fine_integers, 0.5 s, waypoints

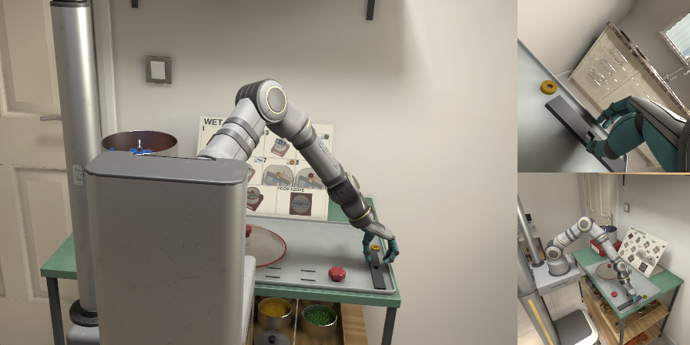R 370 -394 843, 0 0 -100, 0 -100 0, 31, tips 13 17 105, 20 61 105, 5 61 105. Base. Camera -782 -162 1506, 93 6 -37, 8 -100 4
37047,-39444,84317,-31392,29,-47,3095,1271,1748,10483,1963,6107,10539,535,6099,10506,0,0,0

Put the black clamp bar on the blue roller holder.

37033,-39406,81826,-31391,30,-46,3128,1283,1724,10484,1961,6113,10537,533,6105,10502,-3,-17,0
